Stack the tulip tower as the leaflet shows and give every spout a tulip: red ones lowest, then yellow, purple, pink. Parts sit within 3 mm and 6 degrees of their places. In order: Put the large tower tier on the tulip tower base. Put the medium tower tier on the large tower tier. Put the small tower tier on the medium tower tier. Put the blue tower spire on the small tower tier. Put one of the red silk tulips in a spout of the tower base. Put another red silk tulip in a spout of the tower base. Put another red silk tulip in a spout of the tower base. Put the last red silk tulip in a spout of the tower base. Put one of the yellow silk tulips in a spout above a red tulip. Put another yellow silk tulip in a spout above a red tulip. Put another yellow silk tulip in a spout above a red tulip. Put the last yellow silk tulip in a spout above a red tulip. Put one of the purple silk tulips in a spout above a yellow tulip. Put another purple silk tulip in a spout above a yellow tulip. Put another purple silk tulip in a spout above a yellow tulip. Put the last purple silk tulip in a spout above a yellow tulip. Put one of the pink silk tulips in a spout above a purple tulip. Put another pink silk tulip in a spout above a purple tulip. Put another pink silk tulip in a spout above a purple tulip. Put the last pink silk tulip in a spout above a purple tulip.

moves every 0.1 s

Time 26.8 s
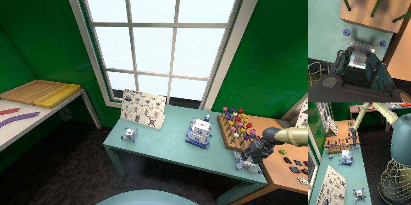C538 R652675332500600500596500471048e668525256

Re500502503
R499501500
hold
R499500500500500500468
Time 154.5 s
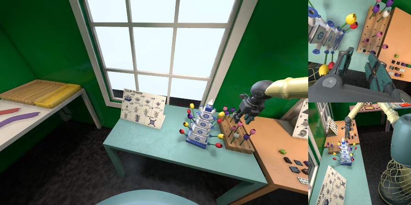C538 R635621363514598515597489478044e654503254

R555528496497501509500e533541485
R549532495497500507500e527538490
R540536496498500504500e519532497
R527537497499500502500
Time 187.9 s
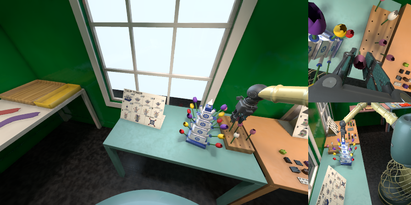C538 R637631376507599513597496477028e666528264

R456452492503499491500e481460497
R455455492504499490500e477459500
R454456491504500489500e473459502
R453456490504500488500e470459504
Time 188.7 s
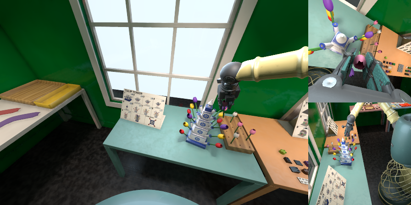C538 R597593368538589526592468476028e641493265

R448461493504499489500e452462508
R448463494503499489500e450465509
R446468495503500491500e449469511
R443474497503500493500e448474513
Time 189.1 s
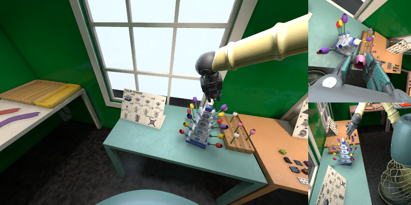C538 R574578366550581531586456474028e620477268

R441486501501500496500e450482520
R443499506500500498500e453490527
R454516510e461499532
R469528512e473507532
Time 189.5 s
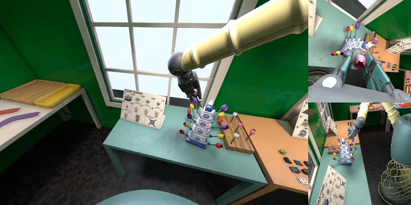C538 R553580369553579532584453474028e600472279

R488529510e487510525
R501523507e497509515
R506516504e503506509
R505510502
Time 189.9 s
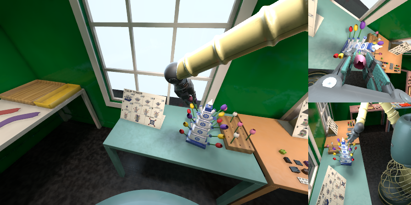C538 R552589371553579532585454474028e596476287

R503505501
R502503500
R501501500
hold
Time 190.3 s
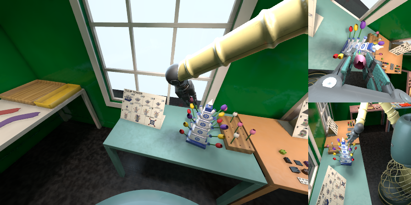C538 R553590372553579532585454474028e596476288

hold
R503504500
R506508500
R507510501
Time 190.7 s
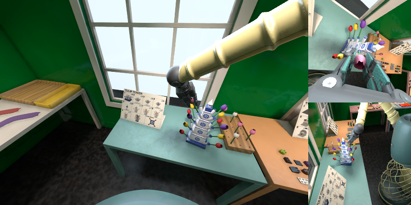C538 R554592372553579532585454474028e597477288

R506510502
R505509502
R504507501e505505503
R503504500
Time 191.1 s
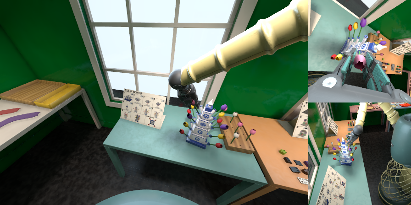C538 R557596372553579532585454474028e598478290

hold
hold
hold
R503506502
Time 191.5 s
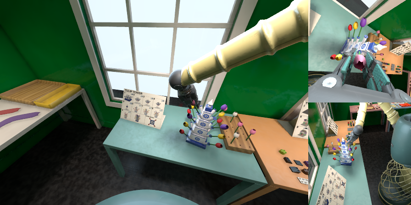C538 R557596372553579532585454474028e599479290

R508512503
R511515504
R510515503
R508512502e506507506
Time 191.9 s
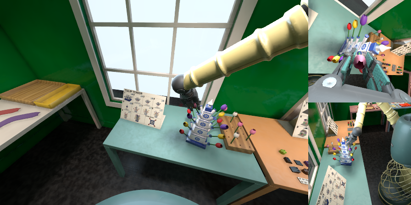C538 R561603374553579532585454474028e599481292

R506509502
R504505501
R501502500
hold
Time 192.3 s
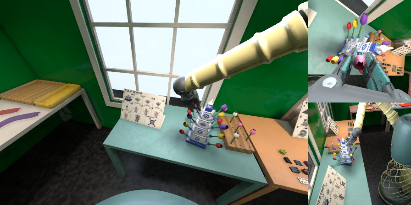C538 R562605374553579532585454474028e601483294

hold
R500500500
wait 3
R500500500500500500516
hold
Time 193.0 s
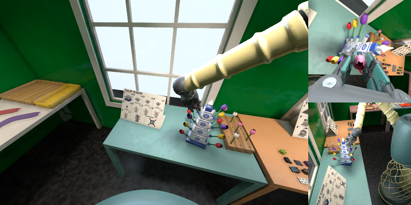C538 R562605374552579532585454474031e601483293

hold
R500500500
hold
R495493499
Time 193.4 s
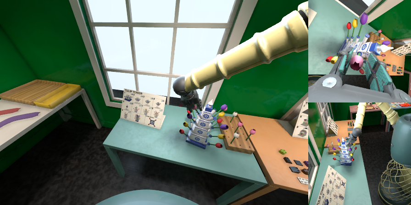C538 R562605374553579532585454474044e601483293

R489484497
R486474494e495489488
R486468493e498488484
R501463495e509488477
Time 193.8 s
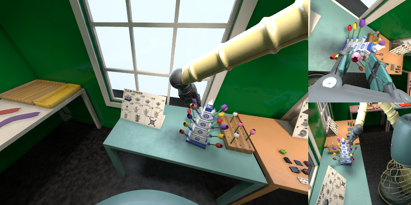C538 R557593372553579532585454474044e599478289

R522461498499500501500e524491469
R543467501499500503500e540498466
R556479504498501505500e550508468
R562494507497501507500e554518473
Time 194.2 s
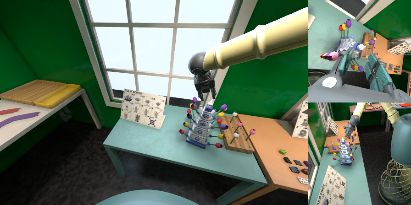C538 R576581373548583530587458475044e614478275

R564504509497500508500e555525477
R562513509497500509500e551529482
R560519509496501509500e548532486
R559524509496501509500e543534489
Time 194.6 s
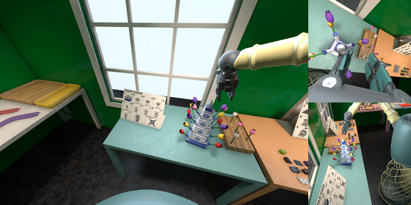C538 R603587377536590524592469476044e637490267

R556527511496500509500e539534491
R555531510497500509500e536536493
R553534510497501509500e532537495
R552536510497501509500e528537498
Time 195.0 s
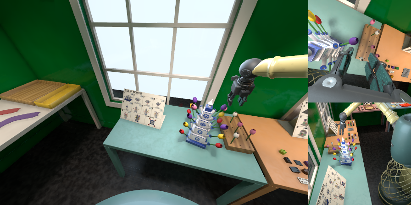C538 R623599380525595519595480477044e652505264

R551538510496501509500e525537500
R548538510497500509500e522536502
R546540509497500509500e520537504
R546543509497501508500e516536507
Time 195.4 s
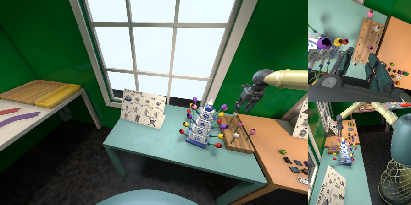C538 R647619385509599513597494477044e662522265

R544545509498501507500e513535510
R540545508499500505500e510532510
R534543507499500502500e507529511
R523539505500500500500
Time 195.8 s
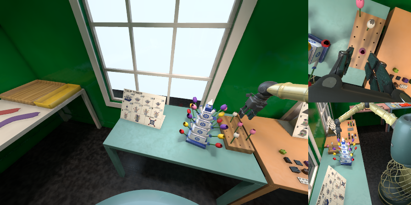C538 R664638388502600509597500477044e666536270

R513533504
R504524502
R500517500
R499510500
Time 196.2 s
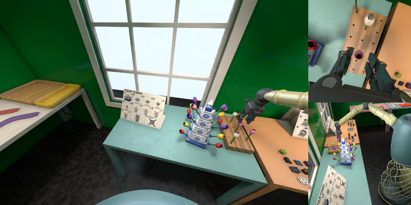C538 R667648388502599510597500477044e667541273

hold
hold
hold
hold
R498508500
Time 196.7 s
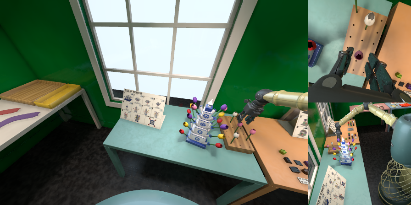C538 R667649389503599510597500477044e667541273

R497518500
R498525500e501513507
R499526501
R500522500
